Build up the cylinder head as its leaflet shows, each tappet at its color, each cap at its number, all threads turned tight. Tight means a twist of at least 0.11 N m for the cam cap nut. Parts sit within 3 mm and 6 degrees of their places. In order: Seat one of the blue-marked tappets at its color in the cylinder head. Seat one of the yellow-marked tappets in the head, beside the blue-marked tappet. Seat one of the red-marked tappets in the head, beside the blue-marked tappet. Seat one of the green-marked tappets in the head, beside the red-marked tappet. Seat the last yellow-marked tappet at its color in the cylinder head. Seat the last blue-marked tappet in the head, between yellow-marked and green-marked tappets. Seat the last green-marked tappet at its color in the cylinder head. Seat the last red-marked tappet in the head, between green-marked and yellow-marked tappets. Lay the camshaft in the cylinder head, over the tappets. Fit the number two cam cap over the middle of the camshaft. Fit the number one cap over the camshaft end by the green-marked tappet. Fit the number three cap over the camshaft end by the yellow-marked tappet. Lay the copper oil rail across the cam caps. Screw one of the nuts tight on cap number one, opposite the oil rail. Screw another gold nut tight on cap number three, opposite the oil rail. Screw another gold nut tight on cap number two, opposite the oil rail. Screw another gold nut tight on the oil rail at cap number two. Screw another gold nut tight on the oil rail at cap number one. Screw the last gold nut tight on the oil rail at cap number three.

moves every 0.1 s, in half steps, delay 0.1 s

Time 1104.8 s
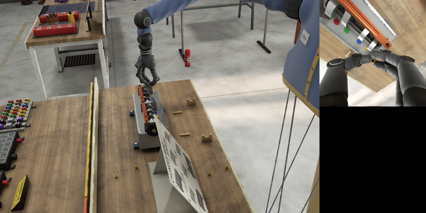C532 R469723676500600500427500569000t500486660i515504657m485514661e560605725

hold
R502498499501478502500t500507496m500493497
R503498498500452500500t500503499m500497499
R505498497500428500500t500499500i500501500m500501500
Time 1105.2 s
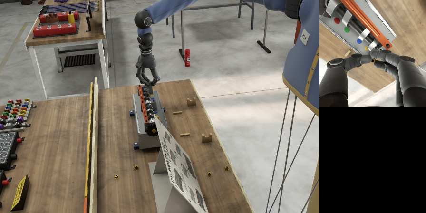C532 R469723675500600500421500561000t500486660i515504657m485514661e560605725

R507498496500412500500t500498500i500502500m500502500e494494499
R509498496500402500500t500496499i500504500m500504500e497492499
R509496496500400500500t500495500i500505500m500505500e497494499
R511496498500402500500t500497500i500508502m500502500e500492500
